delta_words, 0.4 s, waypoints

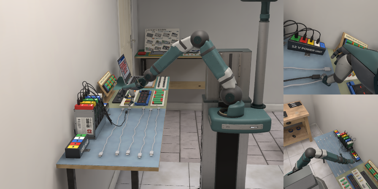R -120 622 1917, -30 95 -9, -77 -19 61, 42, tips 15 7 119, 15 86 120, 6 43 74. Base. Camera 681, -1 29 96, 100 2 0

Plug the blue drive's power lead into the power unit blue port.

R right 29 down 12 away 1 tipaway 9 ccw 16 tipright 17 open 1t500500500i500499500m500500500 B500500500
